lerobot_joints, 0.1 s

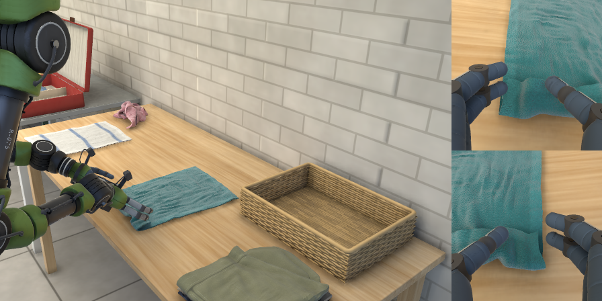R joints -29 -38 120 35 -28 76, 363 -87 63, 76 0 -65, 1 -100 2, 40, tips 0 -29 146, 12 28 147, -12 28 146. L joints -12 -42 117 69 -34 33, 361 121 65, 83 -4 -55, -2 -100 3, 40, tips 0 29 145, 12 -29 147, -12 -28 147. Torso joints 670. Base. Camera -159 -1152 777, 57 72 -41, 79 -61 2
{"right_j1.pos": -29.3, "right_j2.pos": -38.3, "right_j3.pos": 120.2, "right_j4.pos": 35.3, "right_j5.pos": -28.5, "right_j6.pos": 76.3, "right_grip.pos": 32, "right_thumb_x.pos": 0.0, "right_thumb_y.pos": -28.8, "right_thumb_z.pos": 145.7, "right_index_x.pos": 11.5, "right_index_y.pos": 28.2, "right_index_z.pos": 146.5, "right_middle_x.pos": -11.5, "right_middle_y.pos": 28.2, "right_middle_z.pos": 146.4, "left_j1.pos": -12.3, "left_j2.pos": -42.0, "left_j3.pos": 117.3, "left_j4.pos": 69.4, "left_j5.pos": -34.0, "left_j6.pos": 33.2, "left_grip.pos": 32, "left_thumb_x.pos": 0.0, "left_thumb_y.pos": 29.1, "left_thumb_z.pos": 145.5, "left_index_x.pos": 11.5, "left_index_y.pos": -28.7, "left_index_z.pos": 146.7, "left_middle_x.pos": -11.5, "left_middle_y.pos": -28.1, "left_middle_z.pos": 146.5, "t1.pos": 670.4, "forward.pos": 0.0, "left.pos": 0.0, "turn_left.pos": 0.0}

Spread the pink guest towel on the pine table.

{"right_j1.pos": -24.1, "right_j2.pos": -34.7, "right_j3.pos": 122.7, "right_j4.pos": 35.5, "right_j5.pos": -42.1, "right_j6.pos": 80.1, "right_grip.pos": 32, "right_thumb_x.pos": 0.0, "right_thumb_y.pos": -28.5, "right_thumb_z.pos": 145.7, "right_index_x.pos": 11.5, "right_index_y.pos": 28.9, "right_index_z.pos": 146.7, "right_middle_x.pos": -11.5, "right_middle_y.pos": 29.0, "right_middle_z.pos": 146.5, "left_j1.pos": -11.0, "left_j2.pos": -39.1, "left_j3.pos": 121.1, "left_j4.pos": 55.2, "left_j5.pos": -42.0, "left_j6.pos": 52.4, "left_grip.pos": 32, "left_thumb_x.pos": 0.0, "left_thumb_y.pos": 28.9, "left_thumb_z.pos": 145.5, "left_index_x.pos": 11.5, "left_index_y.pos": -28.3, "left_index_z.pos": 146.6, "left_middle_x.pos": -11.5, "left_middle_y.pos": -27.8, "left_middle_z.pos": 146.4, "t1.pos": 670.3, "forward.pos": -0.2, "left.pos": 0.0, "turn_left.pos": 0.0}
